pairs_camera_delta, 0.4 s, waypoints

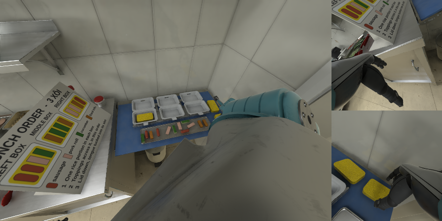R 371 39 695, -8 44 89, 96 -21 19, 46, tips 15 5 125, 15 89 125, 6 44 74. L -342 448 389, 0 65 76, 74 51 -44, 96, tips 15 12 123, 21 -106 124, 4 -106 125. Base. Head -48 49. Camera 628, 0 -65 -76

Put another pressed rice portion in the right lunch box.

R: position x=+7 y=+23 z=+32 rotation rx=+0.0 ry=+1.1 rz=+0.7 grip=-1 thumb thumb_x=+0 thumb_y=+0 thumb_z=+0 index index_x=+0 index_y=+0 index_z=+0 middle middle_x=+0 middle_y=+0 middle_z=+0 | L: position x=+0 y=+0 z=+0 | base forward=+0 left=+0 turn_left=+0.0
